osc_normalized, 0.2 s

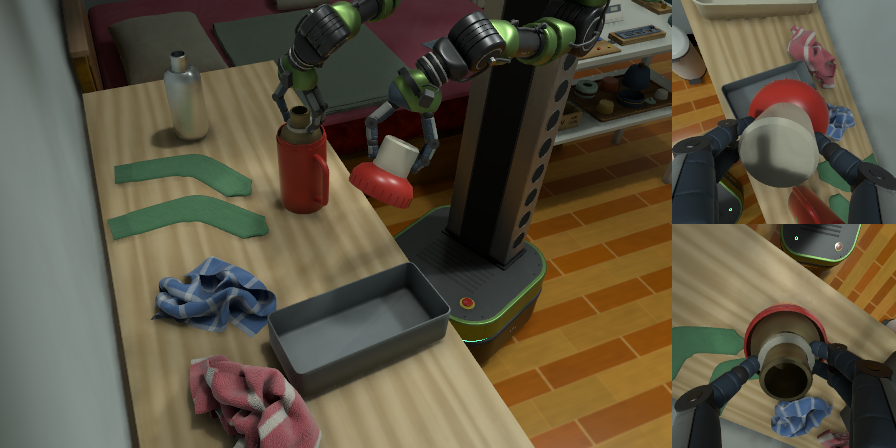R 575 -143 230, 0 0 -100, -25 97 0, 52, tips 0 -33 145, 12 35 147, -12 36 146. L 642 189 337, 50 11 -86, 62 -73 27, 57, tips 0 37 144, 12 -38 147, -12 -37 146. Base. Camera 1314 738 959, -52 -53 -67, -72 69 0

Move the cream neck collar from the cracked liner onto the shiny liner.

[0.001, 0.000, 0.017, 0.000, 0.000, 0.000, 0.41, 0.000, 0.000, 0.000, 0.000, 0.000, 0.000, 0.000, 0.000, 0.000, 0.000, 0.000, 0.000, 0.000, 0.000, 0.000, 0.33, 0.000, 0.000, 0.000, 0.000, 0.000, 0.000, 0.000, 0.000, 0.000, 0.000, 0.000, 0.000]
